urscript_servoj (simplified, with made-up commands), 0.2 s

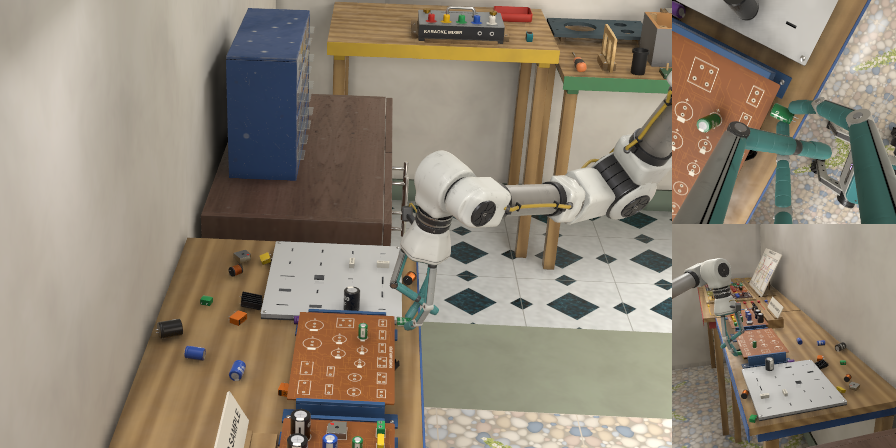R joints 8 27 -22 107 18 -100 -138, 487 -322 42, 13 -14 -98, -95 27 -17, 36, tips 0 46 164, 13 5 201, -12 6 201. Torso joints 524. Base. Camera 886 1218 1033, -15 -88 -45, -99 16 2
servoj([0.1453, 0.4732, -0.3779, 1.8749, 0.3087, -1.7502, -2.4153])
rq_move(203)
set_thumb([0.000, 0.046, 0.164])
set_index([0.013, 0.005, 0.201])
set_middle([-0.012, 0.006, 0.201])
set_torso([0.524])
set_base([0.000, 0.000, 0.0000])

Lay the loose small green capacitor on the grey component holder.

servoj([0.1371, 0.4141, -0.2795, 1.8938, 0.2815, -1.8094, -2.2686])
rq_move(225)
set_index([0.005, 0.003, 0.199])
set_middle([-0.005, 0.004, 0.199])
set_base([0.000, 0.000, -0.0001])
